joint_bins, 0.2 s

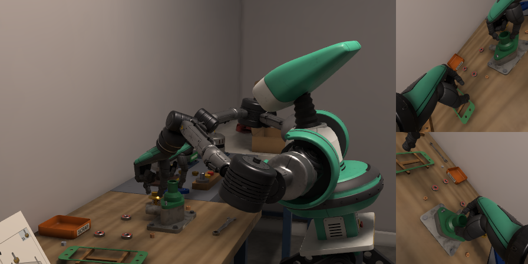R joints 116 36 -90 118 -111 75 -113, 486 4 123, -2 1 -100, 94 34 -1, 15, tips 15 25 124, 15 68 126, 7 43 74, -10 40 66, -21 39 59. L joints 140 82 -107 132 87 -69 33, 454 225 166, 1 0 -100, -94 34 -1, 15, tips 15 -26 125, 15 -68 126, 6 -43 74, -10 -40 66, -22 -39 60. Torso joints 163. Base. Camera -102 1554 575, 31 -94 -17, -95 -31 1

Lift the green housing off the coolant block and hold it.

128 128 128 128 128 128 128 1 128 137 125 129 119 125 128 128 126 128 128 126 128 128 126 128 128 128 128 128 128 128 39 128 128 128 128 128 128 128 128 128 128 128 128 128 128 128 128 128 128 128
